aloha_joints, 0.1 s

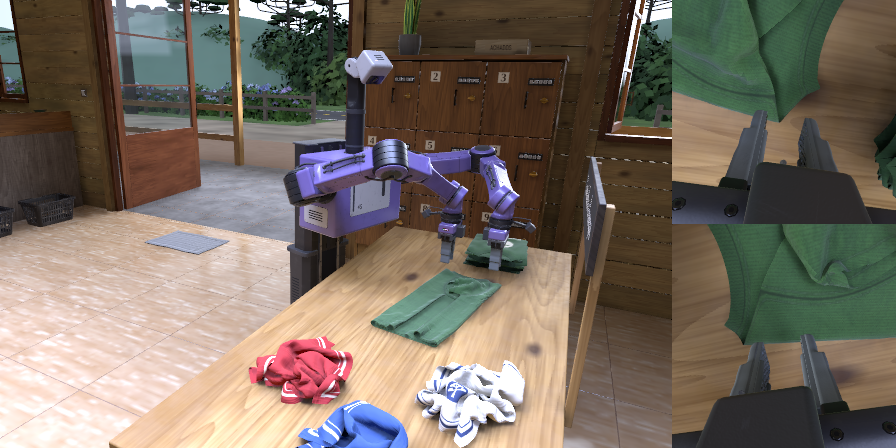R joints 115 -10 66 92 -43 -75 97, 350 136 873, 0 0 -100, 26 -97 0, 31. L joints 104 49 68 106 -56 -92 -80, 489 194 874, 0 0 -100, -30 95 0, 31. Torso joints 698. Base. Camera 1088 -1157 1414, -66 69 -29, 72 70 2
[1.820, 0.847, 1.190, 1.854, -0.986, -1.604, -1.400, 0.33, 2.003, -0.177, 1.158, 1.613, -0.745, -1.308, 1.693, 0.32, 0.698, 0.000, 0.000, 0.000]

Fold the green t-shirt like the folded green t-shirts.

[1.768, 0.803, 1.214, 1.801, -1.018, -1.584, -1.565, 0.33, 1.987, -0.295, 1.141, 1.505, -0.724, -1.280, 1.804, 0.32, 0.698, 0.000, 0.000, 0.000]
